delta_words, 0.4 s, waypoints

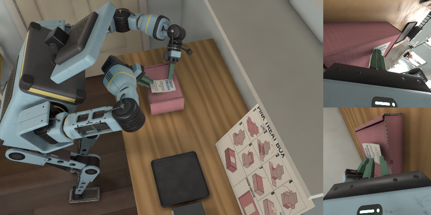R -91 1148 991, 70 70 14, -69 71 -14, 16. L 6 1170 1047, -16 65 -74, 21 -71 -67, 0. Base. Camera 1271, -2 80 59, 100 3 0

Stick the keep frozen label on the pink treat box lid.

R left 10 up 8 near 2 tipaway 0 L down 6 tipaway 0 B500500500
